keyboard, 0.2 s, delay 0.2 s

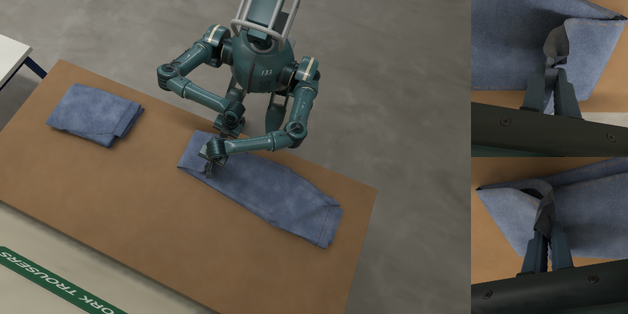R -54 1045 443, -26 96 -8, 89 21 -41, 7. L -99 1045 338, -16 98 13, -89 -20 40, 12. Base. Camera 1181, 0 95 32, 100 0 0

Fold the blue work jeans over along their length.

R> x1 L> x6 B 0 19 0.0
